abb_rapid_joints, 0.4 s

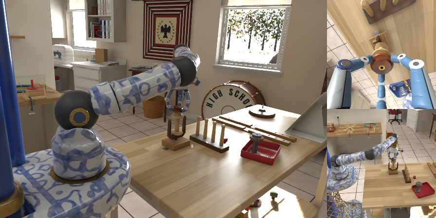R joints 24 74 89 69 -74 95 -166, 620 108 191, 0 0 -100, -85 -52 0, 47, tips 0 -30 146, 27 16 146, -28 16 146. Torso joints 552. Base. Camera -257 -593 518, 71 64 -29, 68 -73 4
MoveAbsJ [23.8,73.6,88.9,69.2,-74.4,94.9,-165.9], vmax, fine, tool0;
g_MoveTo 47.4;
Set_thumb [0.0,-30.5,145.8];
Set_index [27.4,16.4,145.8];
Set_middle [-28.2,16.3,145.7];
Set_torso [551.7];
Set_base [0.0,0.0,0.0];

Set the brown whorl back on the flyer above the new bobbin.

MoveAbsJ [23.8,73.2,87.5,69.0,-73.4,93.9,-144.0], vmax, fine, tool0;
g_MoveTo 32.4;
Set_thumb [0.0,-4.2,134.1];
Set_index [-4.8,-2.7,127.3];
Set_middle [4.8,-1.7,127.7];
Set_torso [552.6];
Set_base [-0.1,-0.1,0.0];
